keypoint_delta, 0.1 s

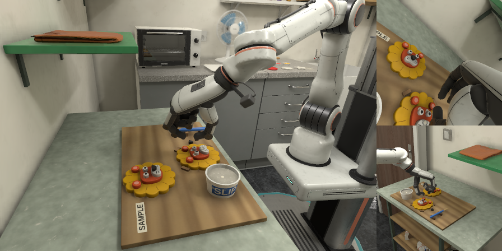R 16 317 584, 1 97 26, -99 -1 10, 7, tips 25 46 155, 25 87 156, 9 62 105, -14 57 94, -30 56 85. Base. Camera 391, 2 43 90, 100 -4 0

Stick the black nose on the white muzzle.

R500500499496500501505501500t500500500i500500500m500500500r500500500l501500500 B500483507
